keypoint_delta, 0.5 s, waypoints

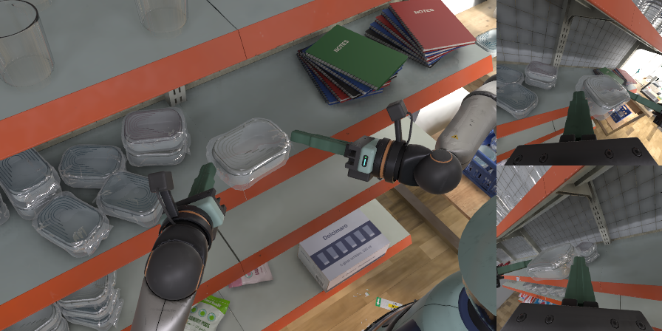R 88 604 541, -87 18 47, 49 52 70, 0. L -64 600 462, 10 36 93, 88 -46 8, 0. Camera 1847, 0 78 62, 100 0 0

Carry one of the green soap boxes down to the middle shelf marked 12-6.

R497514497496499495496499495 L507514505511497500503502500
